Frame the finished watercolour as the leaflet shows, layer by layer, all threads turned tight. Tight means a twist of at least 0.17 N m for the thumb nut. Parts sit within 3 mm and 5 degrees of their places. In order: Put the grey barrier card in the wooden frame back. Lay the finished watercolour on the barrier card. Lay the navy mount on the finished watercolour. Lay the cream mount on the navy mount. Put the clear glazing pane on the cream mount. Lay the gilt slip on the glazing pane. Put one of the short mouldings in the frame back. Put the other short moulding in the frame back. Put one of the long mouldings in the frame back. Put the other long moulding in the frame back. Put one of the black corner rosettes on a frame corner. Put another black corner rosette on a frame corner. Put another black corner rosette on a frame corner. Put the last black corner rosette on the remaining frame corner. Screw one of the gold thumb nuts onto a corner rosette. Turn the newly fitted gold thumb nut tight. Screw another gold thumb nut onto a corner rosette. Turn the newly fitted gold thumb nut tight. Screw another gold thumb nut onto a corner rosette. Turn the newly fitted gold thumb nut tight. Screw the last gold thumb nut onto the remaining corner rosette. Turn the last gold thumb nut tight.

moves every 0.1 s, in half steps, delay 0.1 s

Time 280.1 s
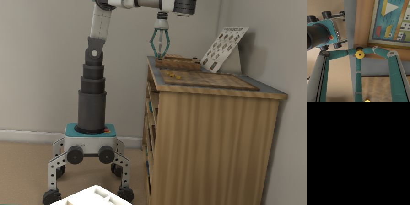C514 R513541692500600500581500442018t500487699i514510699m486507699e532474606

R503500503499652499500t501510497i481491493m519493493
R503500503499650499500e499500496
R504500502500650500500
R503500500500652500500t501510497i481490493m520494493
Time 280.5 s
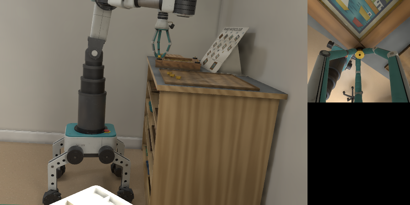C514 R513541692500600500507500400018t500487699i513510699m485507699e532475607

R503500500500652500500
R501500499499652499500e497502491
R501500499499650499500
R502500496499652499500t501510497i482489493m520494493
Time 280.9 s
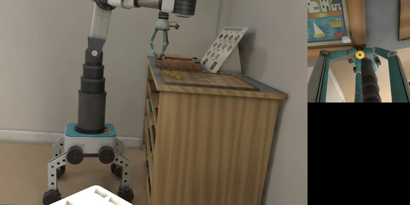C514 R514541692500600500428500431018t500488699i514510699m485508699e532476606

R502500496500652500500
R499500496500652500500e493502487
R499500496500650500500
R496500496499650499500t501509497i479494493m518489493
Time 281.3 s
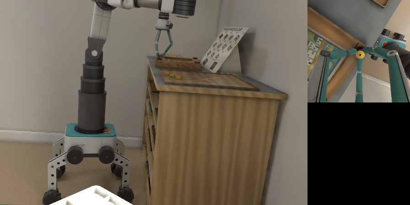C514 R514541692500600500401500512018t500488699i516507699m487511699e531476605

R496500496499650499500t501509497i478496493m517487493
R494500497499644499500
R496500498500604500500t501509497i477497493m517486493
hold
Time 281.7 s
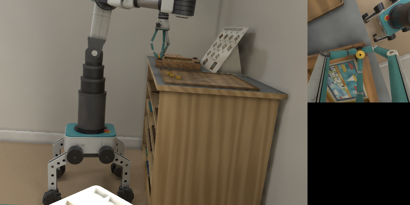C514 R514541691500600500444500583018t500488699i516507699m487512699e531476605

hold
hold
hold
R498500504t501507498i484496495m513490495e499494496
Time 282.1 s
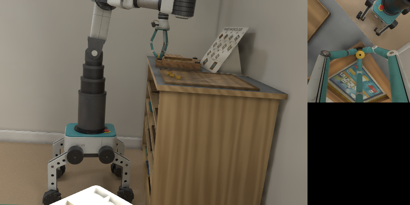C514 R514541690500600500466500594018t500488699i515508699m487511699e531477604

R498500504500498500500t500502500i494499499m505496499
R497500506500496500500t500499500i501500500m500501500
R497500506i501501500m499501500
R496500507500496500500t500499499i501502500m498501500
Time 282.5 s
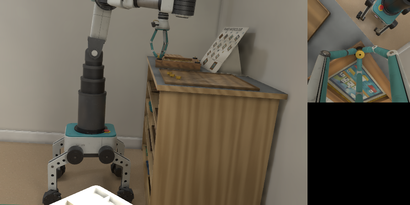C514 R514541691500600500466500594020t500487699i516508699m486511700e531476604

R496498507500488500500t500499500i501502500m498501500
R496498507500448500500t500493500i504504500m495503500
R496498504500400500500t500492500i504503500m496501500
R496498501499366499500t500492500i502501500m497500500
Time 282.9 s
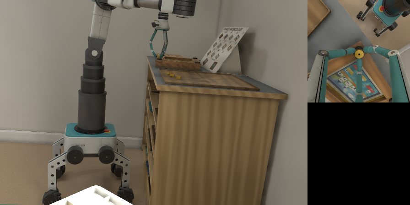C514 R513541691500600500458500591027t500482699i518510699m483512700e532476605

R497498500499352499500t500497500
R497498500500348500500m499499500e497494491
R497498500500348500500t500501500
R497498500500348500500
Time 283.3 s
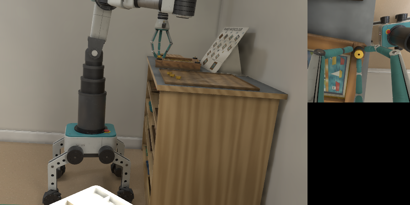C514 R513542691500600500405500532034t500476699i521512699m480512700e532476606

R497498500500348500500
R499498501500348500500
R499498501500348500500e497494491
R500498500500348500500
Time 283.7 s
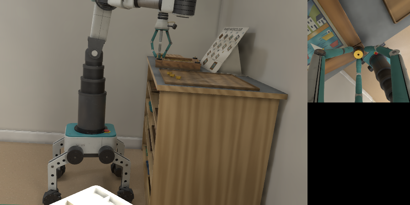C514 R513542691500600500415500447034t500476699i521512699m480512700e532476605

R500498500500348500500
R499498501500346500500
R499498501500346500500
R500498503500348500500e497496491
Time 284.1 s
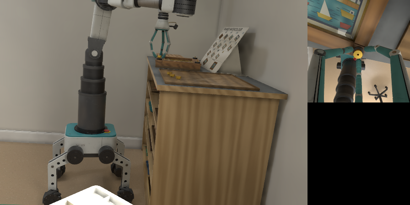C514 R514542691500600500487500401034t500476699i521512699m480512700e532475605

R500498503500348500500
R500498503500348500500
R497498503500348500500
R497498503500348500500
